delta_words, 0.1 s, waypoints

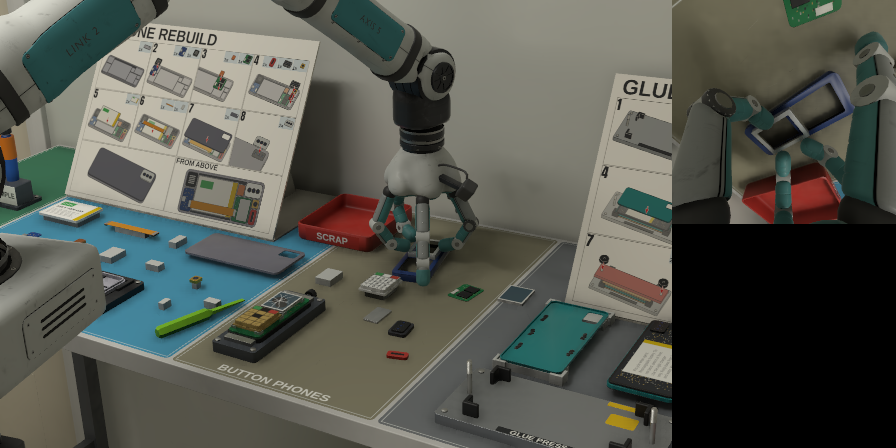R 94 627 1395, 0 100 2, -93 -1 38, 40, tips 0 -30 133, 101 -33 138, 16 21 133, -16 21 133, -102 -33 138. Base. Camera 644, -2 39 92, 100 4 0

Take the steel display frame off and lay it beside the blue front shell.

R down 1 tipaway 0 close 16t500503499i499501500m499498499r500498499l500500500 B500500500
